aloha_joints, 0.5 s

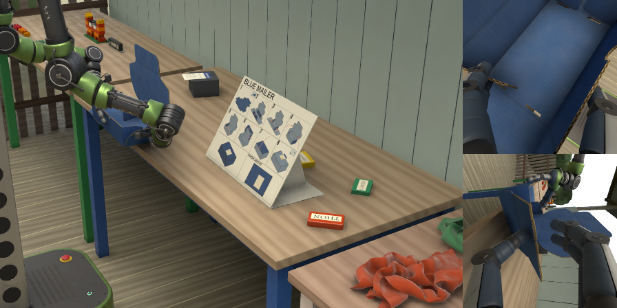R joints 39 0 72 34 -97 -127, 376 -232 113, 9 99 -13, 1 13 99, 30, tips 0 -24 145, 12 23 146, -12 23 147. L joints 2 -12 87 47 -96 5, 385 74 56, 40 -55 -73, -87 -49 -10, 126, tips 0 76 145, 12 -74 146, -12 -77 146. Torso joints 785. Base. Camera -486 -2206 995, 47 78 -42, 86 -51 0
[0.041, -0.213, 1.517, 0.818, -1.678, 0.085, 1.00, 0.000, 0.076, 0.145, 0.012, -0.074, 0.146, -0.012, -0.077, 0.146, 0.676, 0.008, 1.255, 0.600, -1.700, -2.217, 0.24, 0.000, -0.024, 0.145, 0.012, 0.023, 0.146, -0.012, 0.023, 0.147, 0.785, 0.000, 0.000, 0.000]

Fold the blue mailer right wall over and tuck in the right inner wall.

[0.048, -0.195, 1.479, 0.835, -1.695, 0.080, 0.94, 0.000, 0.073, 0.147, 0.012, -0.098, 0.132, -0.012, -0.029, 0.153, 0.648, 0.001, 1.256, 0.678, -1.734, -2.197, 0.24, 0.000, -0.024, 0.146, 0.012, 0.023, 0.146, -0.012, 0.023, 0.147, 0.785, 0.000, 0.000, 0.000]
